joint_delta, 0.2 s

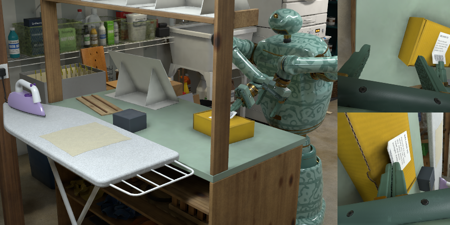R joints 128 -5 -121 117 -163 103 12, 514 26 921, 85 -2 -53, 53 -1 85, 0. L joints 134 57 -115 95 -84 82 11, 564 270 1002, 17 -38 -91, 1 -92 38, 78. Torso joints 219. Base. Camera 2064 1554 1614, -58 -75 -31, -79 61 0

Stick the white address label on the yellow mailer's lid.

R515492493504515488518514 L505500501500500504499500 T497 B500500500
